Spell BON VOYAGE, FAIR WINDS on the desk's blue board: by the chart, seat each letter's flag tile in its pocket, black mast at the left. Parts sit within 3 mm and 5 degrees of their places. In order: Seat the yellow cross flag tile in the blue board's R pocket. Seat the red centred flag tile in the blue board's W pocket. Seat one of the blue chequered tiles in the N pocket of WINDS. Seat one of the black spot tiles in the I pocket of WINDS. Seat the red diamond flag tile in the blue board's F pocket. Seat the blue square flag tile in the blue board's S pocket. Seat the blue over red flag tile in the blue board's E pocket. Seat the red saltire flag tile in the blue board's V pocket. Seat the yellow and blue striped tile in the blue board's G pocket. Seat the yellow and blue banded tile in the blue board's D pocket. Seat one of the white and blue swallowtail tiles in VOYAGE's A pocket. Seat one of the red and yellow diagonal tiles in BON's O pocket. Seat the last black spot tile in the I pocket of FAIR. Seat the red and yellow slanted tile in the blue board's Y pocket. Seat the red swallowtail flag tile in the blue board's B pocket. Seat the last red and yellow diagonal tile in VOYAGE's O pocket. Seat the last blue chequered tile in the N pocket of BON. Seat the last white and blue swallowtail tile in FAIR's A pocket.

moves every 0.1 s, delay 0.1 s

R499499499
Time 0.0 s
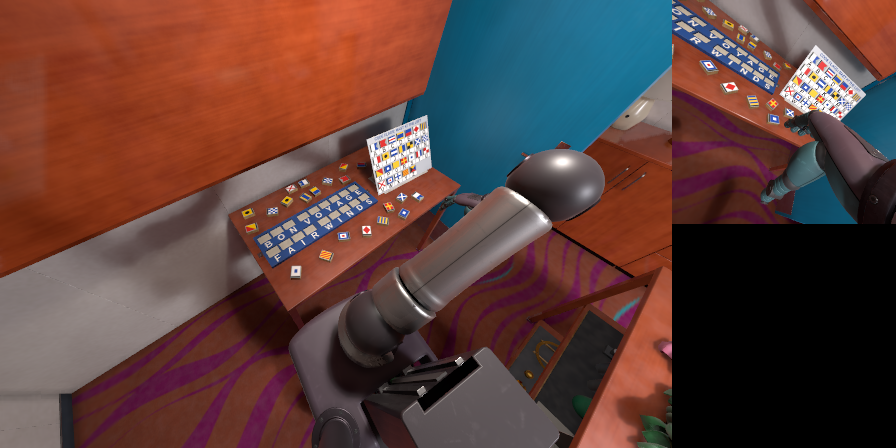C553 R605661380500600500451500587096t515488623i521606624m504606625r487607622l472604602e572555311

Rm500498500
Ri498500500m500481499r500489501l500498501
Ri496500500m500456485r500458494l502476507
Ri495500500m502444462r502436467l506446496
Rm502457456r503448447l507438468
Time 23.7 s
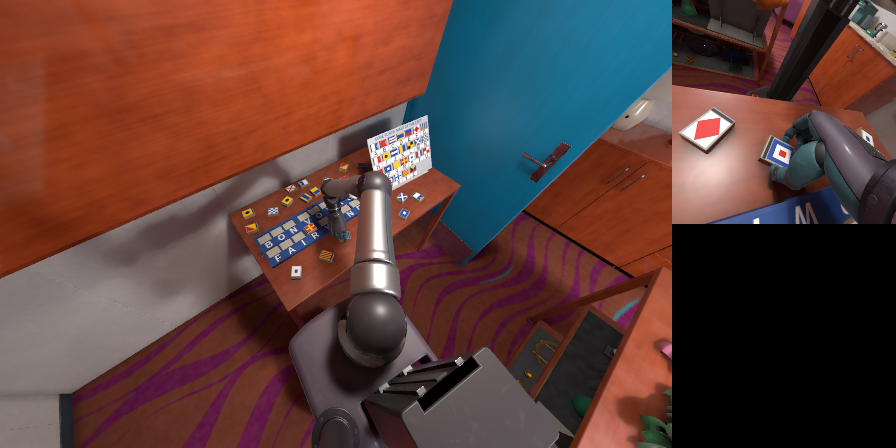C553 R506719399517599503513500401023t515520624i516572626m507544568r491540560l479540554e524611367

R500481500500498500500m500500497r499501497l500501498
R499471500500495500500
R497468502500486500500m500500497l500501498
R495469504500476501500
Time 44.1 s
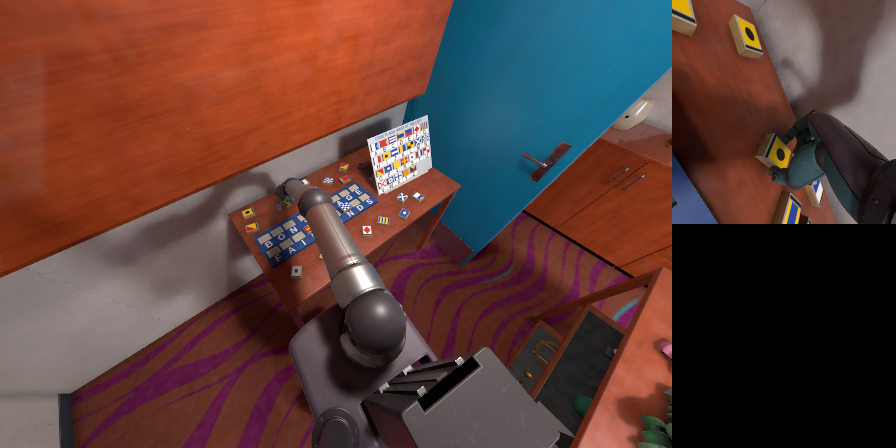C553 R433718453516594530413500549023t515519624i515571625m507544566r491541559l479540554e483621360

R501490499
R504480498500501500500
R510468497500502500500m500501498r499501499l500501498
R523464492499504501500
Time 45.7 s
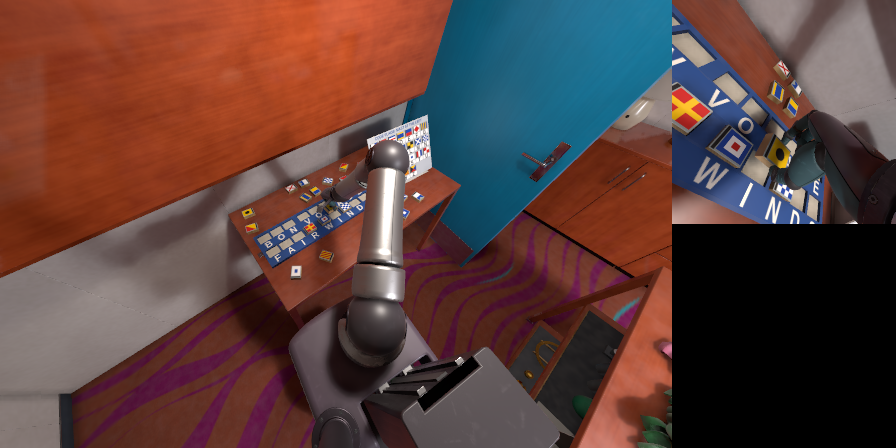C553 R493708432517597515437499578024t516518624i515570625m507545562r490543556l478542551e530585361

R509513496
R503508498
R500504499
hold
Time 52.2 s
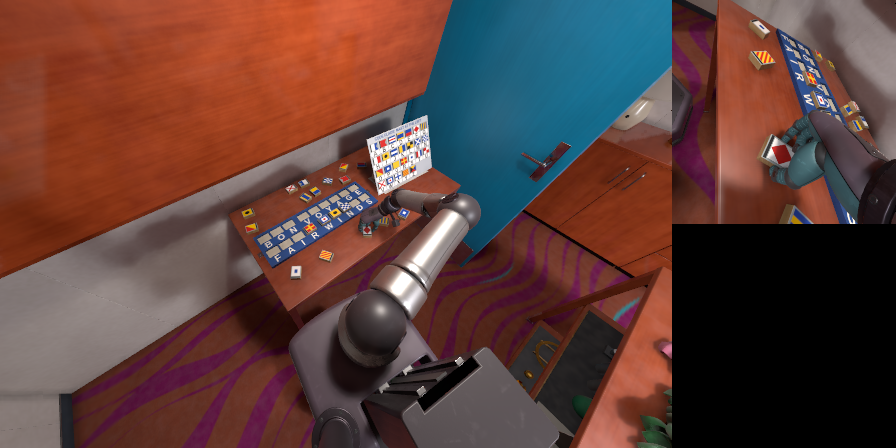C553 R534719406499600500400499497025t515519625i515574626m506543574r490540566l479539560e575611345

Rt501514497i502487497
Rm500500497r500500497
Ri502487497m500500497r500500497l501501497
Rt501513498m500500497
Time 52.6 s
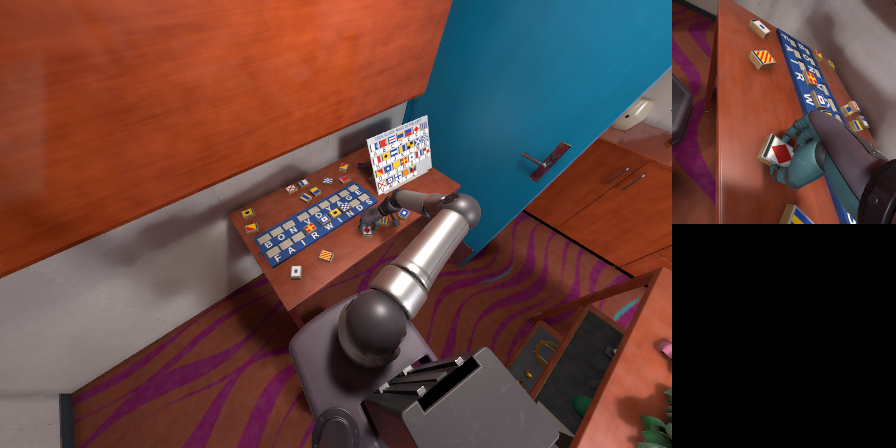C553 R534719406499600500400499498022t515521624i516572625m506543570r490540563l479539556e575611345

Rm500500497r500500497
R499496499i501487498m500500497r500500497l500500498
R499490499
R497481498501501500500m500500497r500501497l500500498
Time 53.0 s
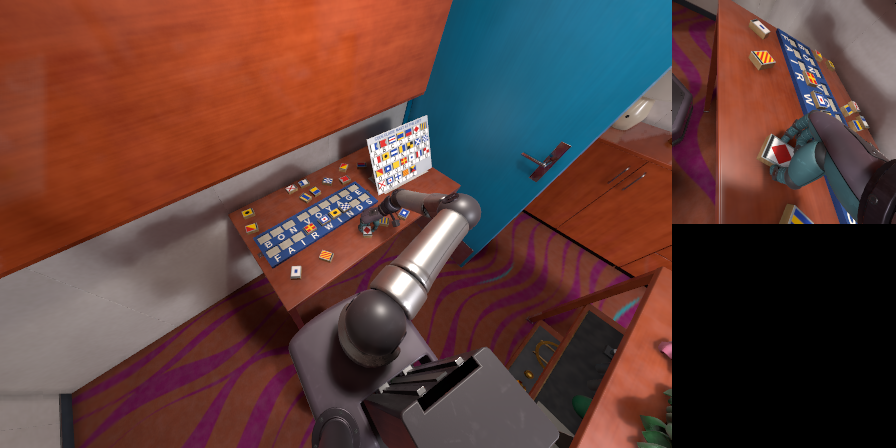C553 R534718406499600500400499498022t515521624i516572625m506543567r490540559l479540554e575611345

R493471497501502500500
R481466494501505500500
R465466490501508500500t501512498i501488498m500501498r499501499l500501499
R449472486501512500500t501511498i501489498
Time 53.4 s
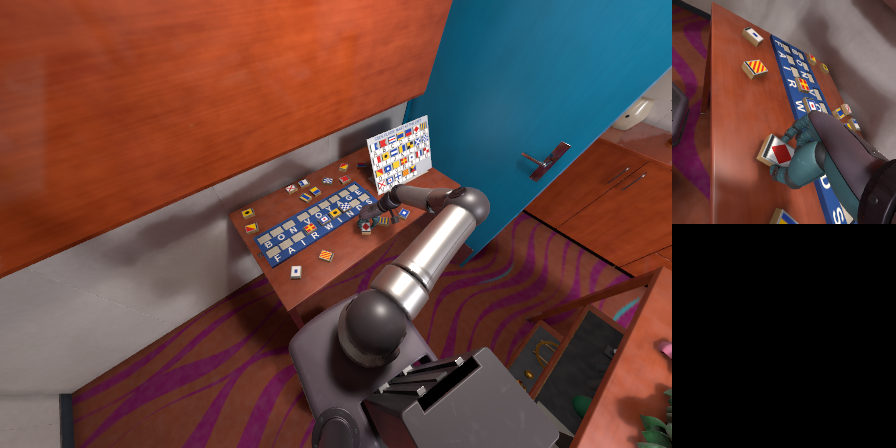C553 R529708405499600501400499502022t515521624i516572626m506544564r490541557l479540552e576601342

R437480483502515500500
R430488480502517500500t501510498i501490498m500501499r500501499l500501499
R426492479503518500500
R425494479503519500500t501509499r500502499
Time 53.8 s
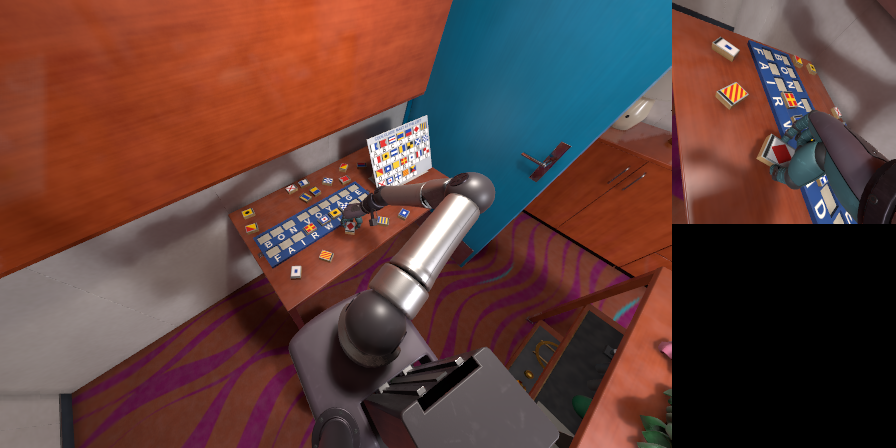C553 R510704400500600503402500518023t515520624i516573626m506545563r490542556l478541551e573592343

R425496479503519499500t501511498
R425497479503519499500t501512498i501488498
R425498479503519499500
R425500479503519499500
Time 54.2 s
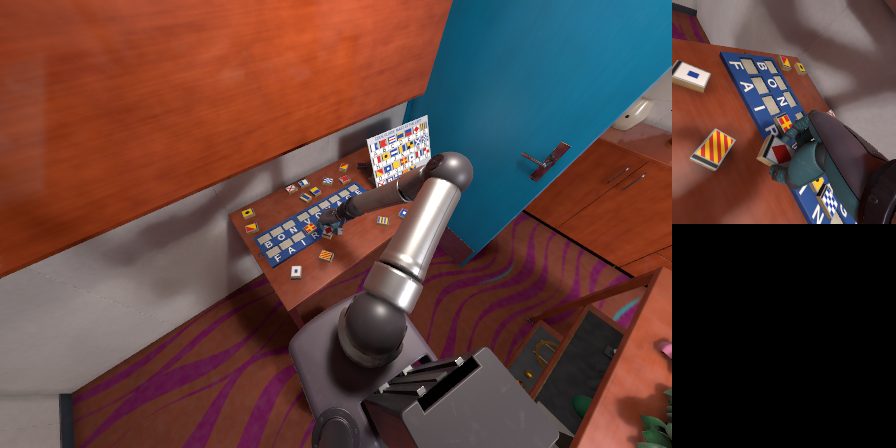C553 R485703394502600505408500539023t515520624i515572626m506545562r490543556l478542551e559584350

R425501479503518499500t501511498i501489498
R425502479503518499500e412489518
R426503479503518499500t501509498i501491498e409494512
R426505479502519499500i501492498e407498505
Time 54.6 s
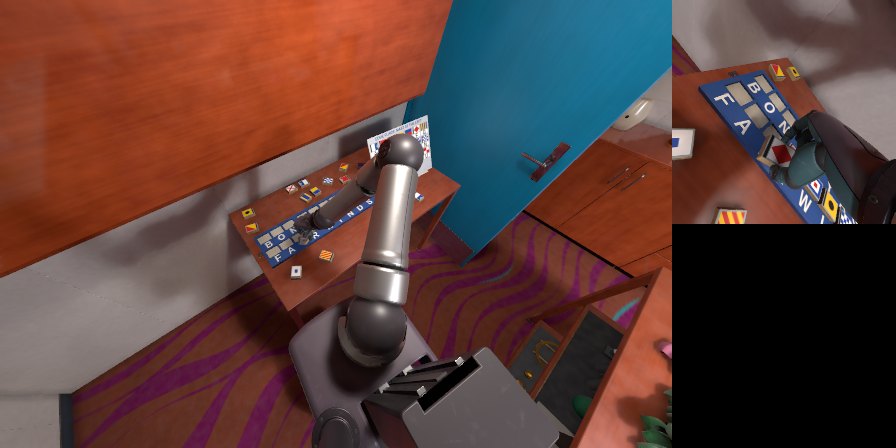C553 R461703387504600507418499557024t515520624i515572626m506545562r490543556l478542551e533578358

R427506480502518498500t501508499e405502498
R431509481502517498500t501512498i501490498m500500501e411507493
R439512483502515498500t501513498i501487498e423513491
R453515486502512499500t501514497e443518493
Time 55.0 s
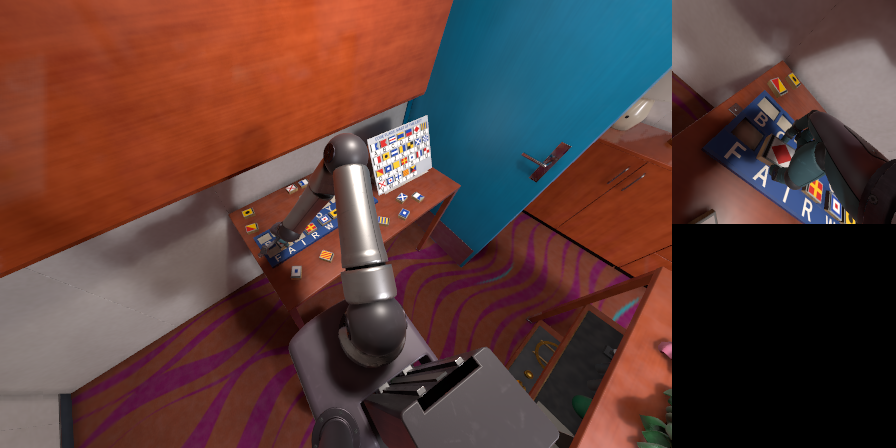C553 R437706381507599508431499573024t516520624i515572625m506545563r490543556l478542551e504578358

R470516491501508499500i501487497e462519496
R485514495
R494511498t500512498
R499507499
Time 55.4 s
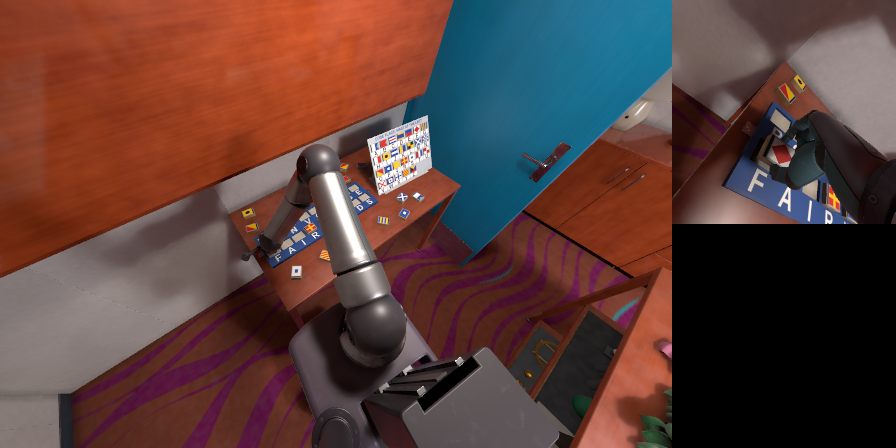C553 R427712378510599508438500579023t516521624i515572625m506545563r490543556l478542551e488584356

hold
hold
Rt501514498m500500499
hold
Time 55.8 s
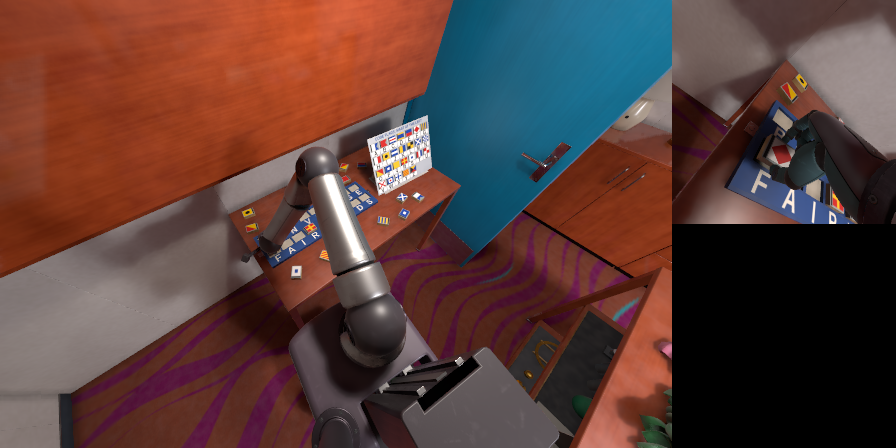C553 R427713378510599508438499579023t515520624i515572625m506545563r490543556l478542551e487585357

hold
hold
Rt500513498
hold
R501500500t500512498i502489498
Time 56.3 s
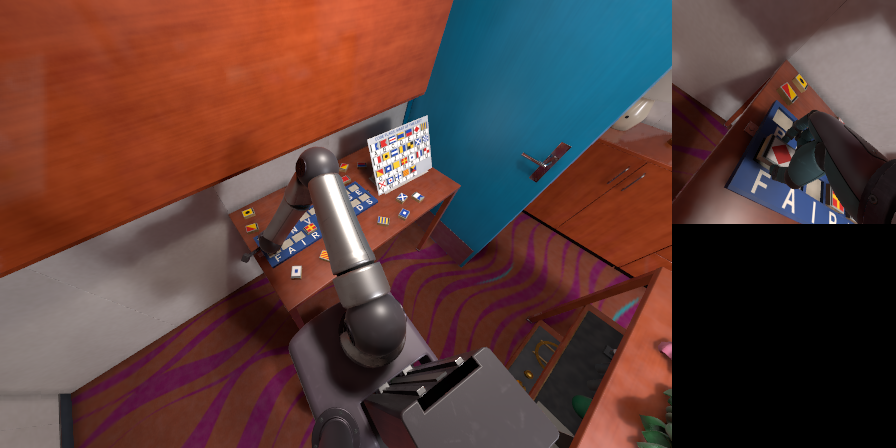C553 R427713378509599508438499579023t515520625i515572625m506545562r490543556l478542551e487585357

hold
Rt500511498i501490498
R501499500
Rt501511498
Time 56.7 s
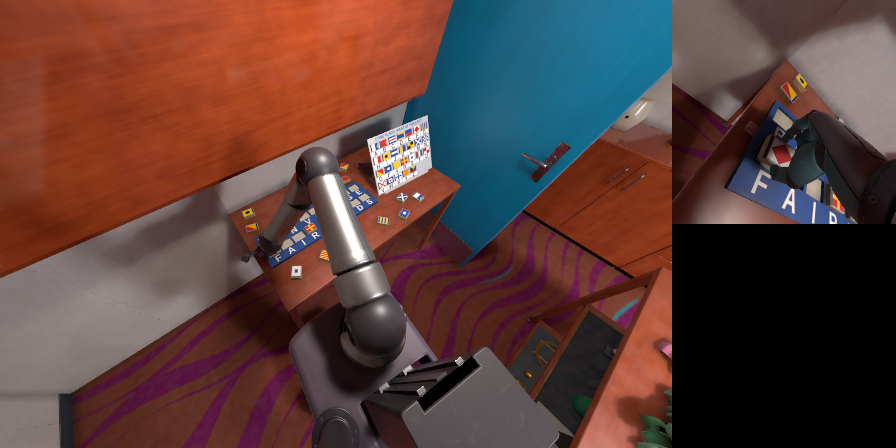C553 R427713378509599508438499579023t515520625i515572625m506545562r490543556l478542551e487586357

hold
R502499499
R502500499500501500500
R502502498499501500500
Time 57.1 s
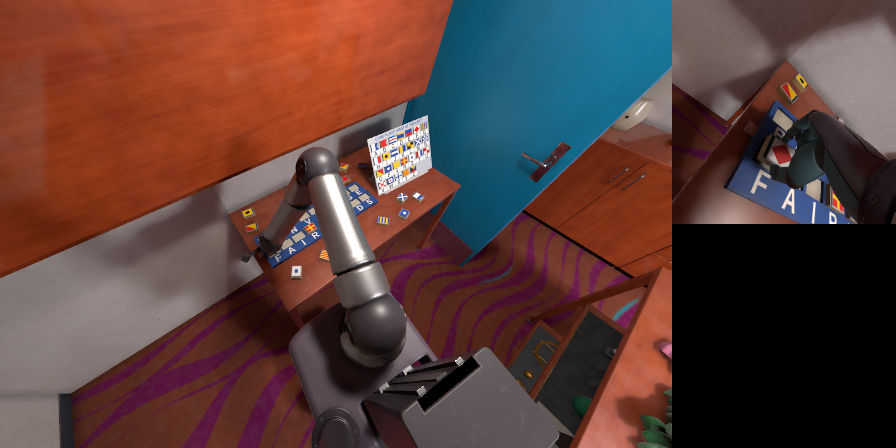C553 R427713378509599508438499579024t515520625i515572625m506545562r490543556l478542551e487586357

R501505498t501512497i502489498
R500506498
R499505498
R500504499499500502500t500513498i501488498
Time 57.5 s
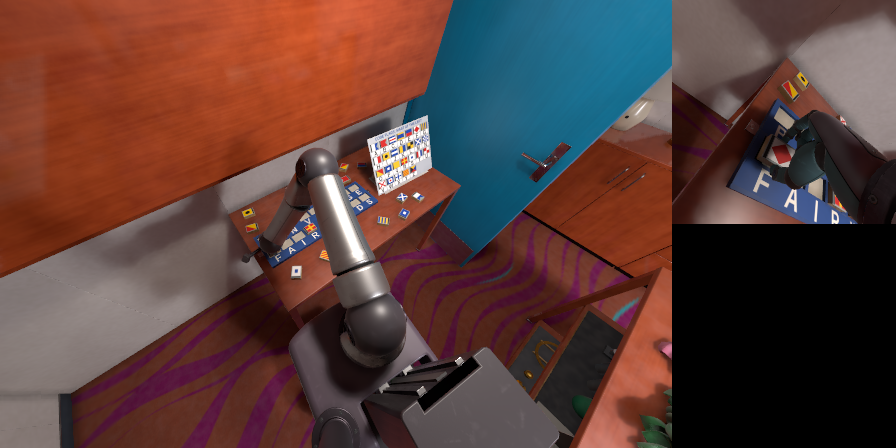C553 R427714377510599507439500579023t515520624i515572625m506545562r490543556l478542551e487587357

R501503500497500505500i501487498
R503503501495500507500t501513498
R505503502494500508500i502487497
R505503501495500506500
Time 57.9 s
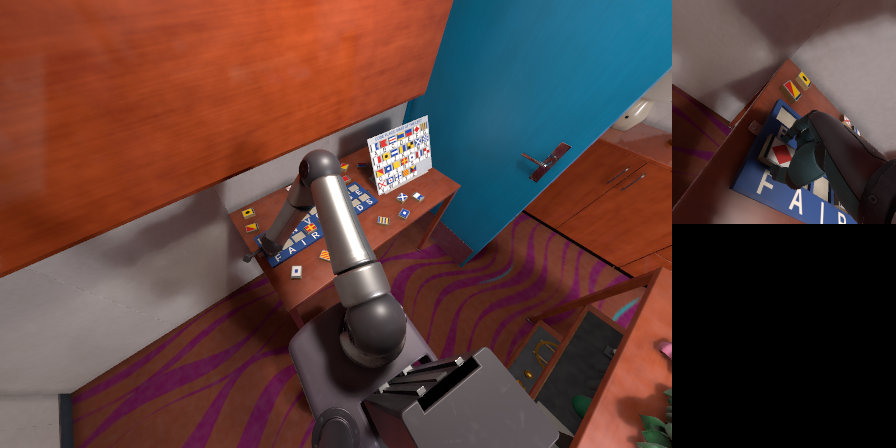C553 R427716377506600504439500579023t514520624i515572626m506545562r490543556l478542551e490589359

Rt501510498i501490498
R501500500499500502500t501511498
Rt501513498i501488498
Ri501487497
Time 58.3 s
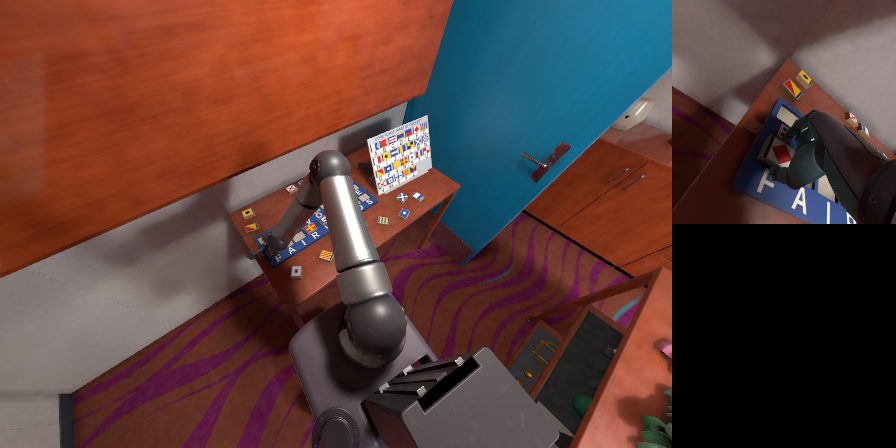C553 R427717377500600500439500579023t515520624i515572625m506545562r490543556l478542551e495591361

Rt501514497
Rt501510498i501490498
Rt500503500i501497500
R501498500t500499500i501501500
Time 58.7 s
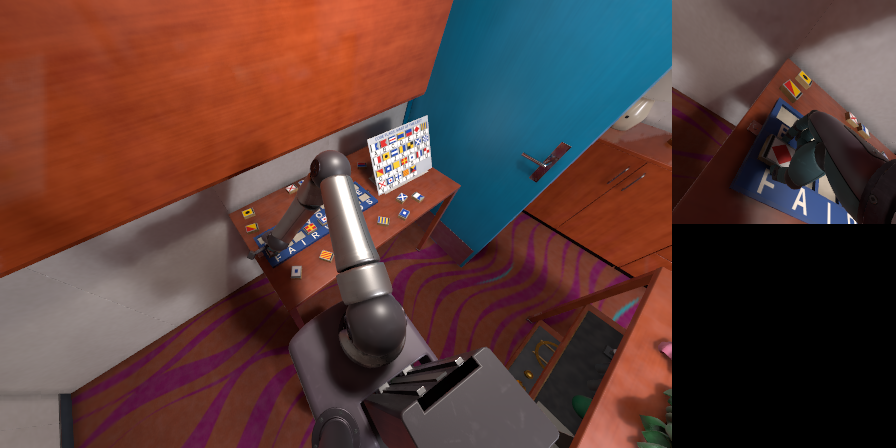C553 R427717378500600500439500579023t515520624i514572625m506545562r490543556l478542551e495591361

R501497500t500497500i500503500
R501495499t500495500i500505500
R501491499t500483500i500517500m500499505r500498503l500499504
R502484498500501500500t500481500i500520500m500498507r500499503l500499503
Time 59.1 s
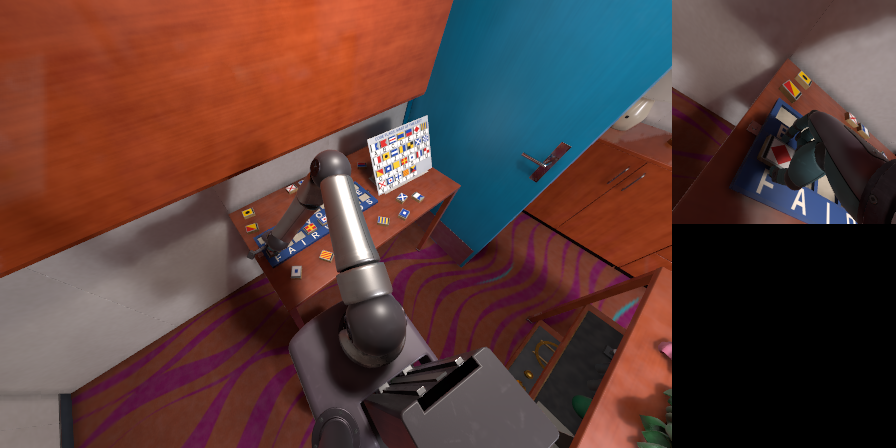C553 R427716378500600500439500579028t515517624i515575625m506545562r490543556l478542551e495590361

R507477495500504500500i500515500m500499508r500498507l501498506
R514472488500508500500t500494499m500500506r500499503l500499503e508474492
R527475477500516500500m500500505r500500502e512477494
R540481466500524500500r500500502l500500502
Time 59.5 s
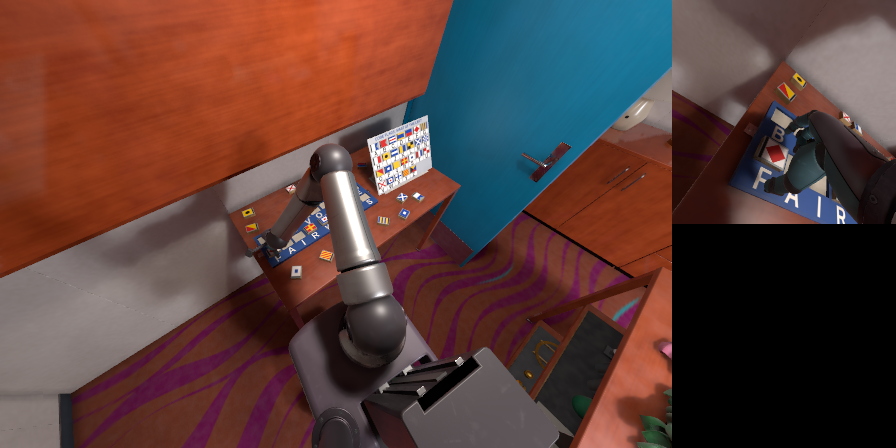C553 R429710376500600500442500581055t515499624i515595626m506544571r490541562l478540556e496584359

R549490457500530500500m500500502
R554497453500533500500
R552505455500532500500r500500502l501500502e500511505
R546511461500528500500e498520508
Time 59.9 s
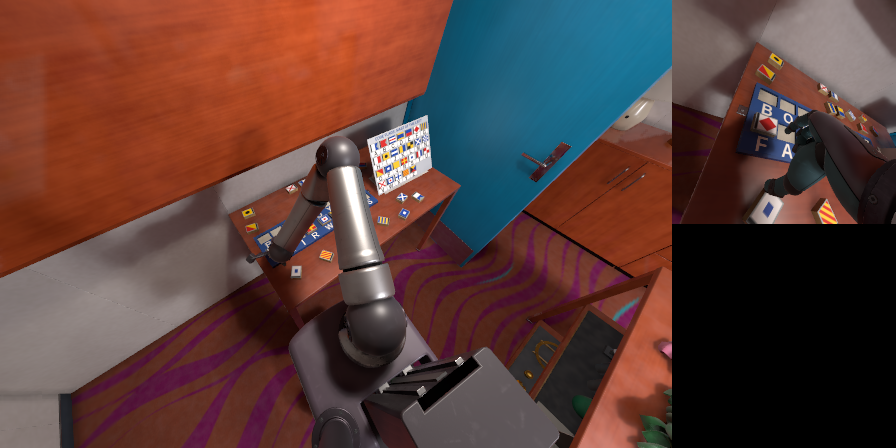C553 R445705362499600500474500596055t514499624i515595626m506544574r490541564l478540558e499580358

R532515472500520499500
R520516482500512499500r500499501
R509514491500506499500
R504511496
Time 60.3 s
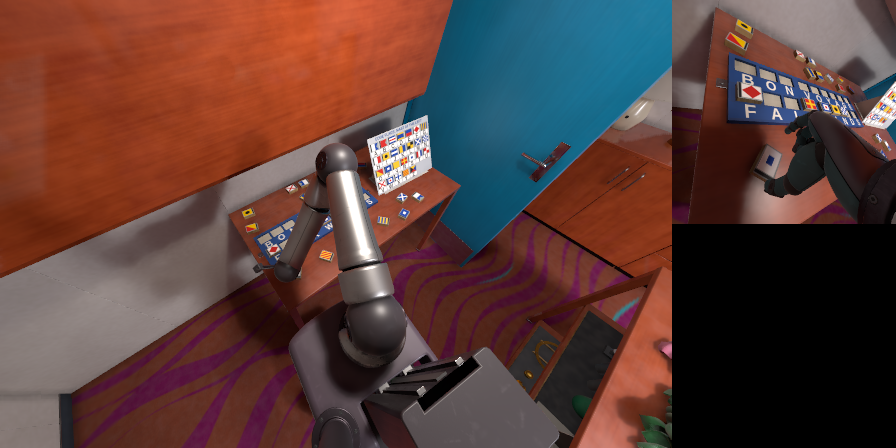C553 R455709354500600500495500600055t514499624i515595626m506544574r490541565l479539559e498586360

hold
R501503499
hold
hold
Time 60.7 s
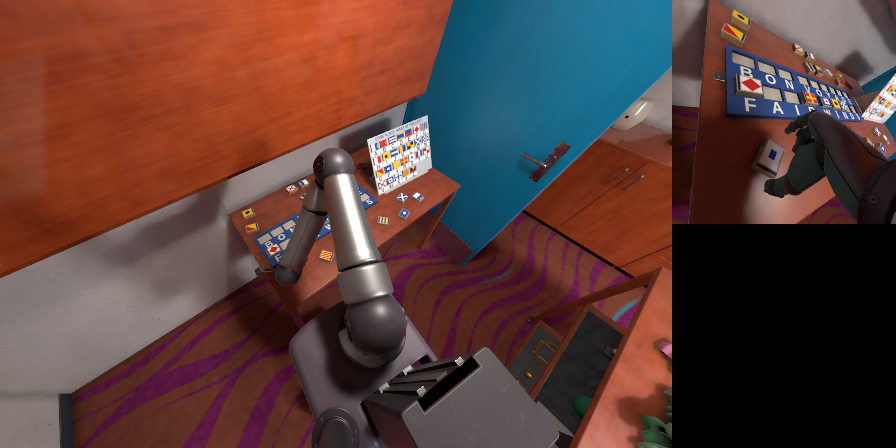C553 R456712353500600500497500600055t514499624i515595626m506544574r490540566l479539559e496589361

hold
R501503499t500508501i500496500
R501507499t500514501i500490500
R501513499i500490499
R501516499t500510500i500490500
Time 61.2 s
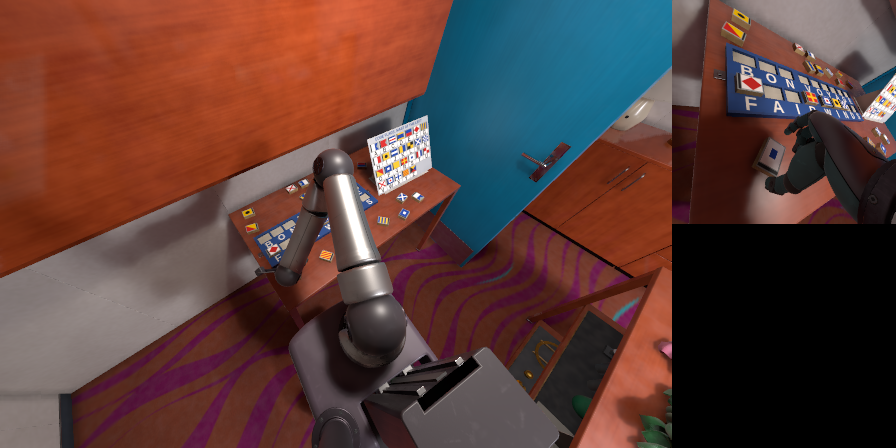C553 R456713353500600500497500600046t514506625i515590626m506544574r490540566l479539559e496590361

R501515499t500499500i501500500
R500511499t501504499i501495500m500500499r500500499l500500499
R501506500500500501500t501498500i500499500m500500501r500500501l500499500
Rt501504499i500493499m500500499r500500499l500500499
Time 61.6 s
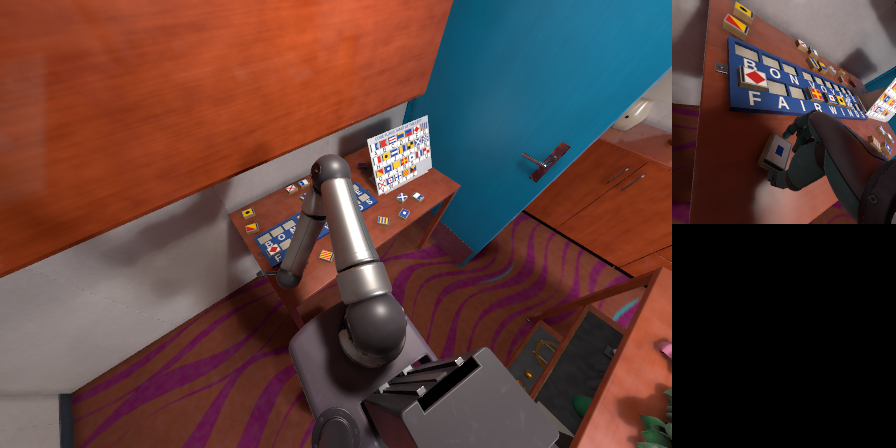C553 R456718353500600500497500600035t515513625i516582625m506544574r490540565l479539559e494595362

Rt500508499i500490499m500500497r500500497l500500497
Rt500510499i501490499r500500497l501500497
Rt500513499i501487499m500500497r500500497l501501497
Rt500514499i501486499m500500497r500500497l501501498
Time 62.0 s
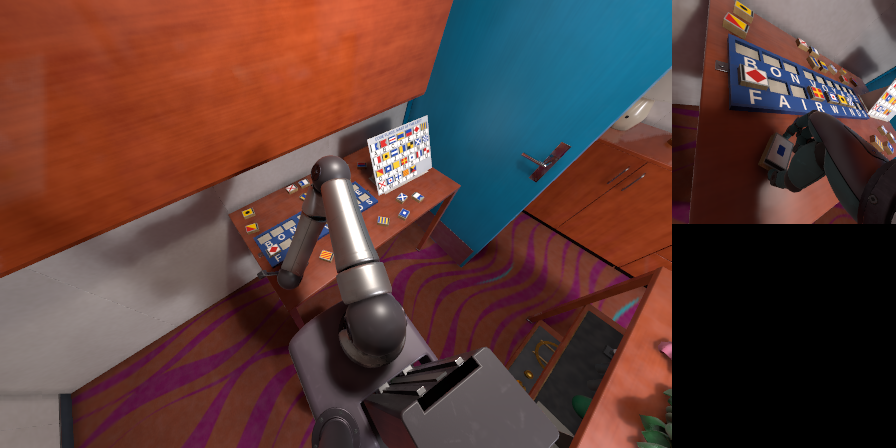C553 R456719353500600500497500600033t515514624i515580625m506544571r490540563l479539557e495595362

Rm500500497l500501498
Rt500514498m500500497r500500497l500500498
R501496499m500500497r500501497l500500498
R501489499e505492499
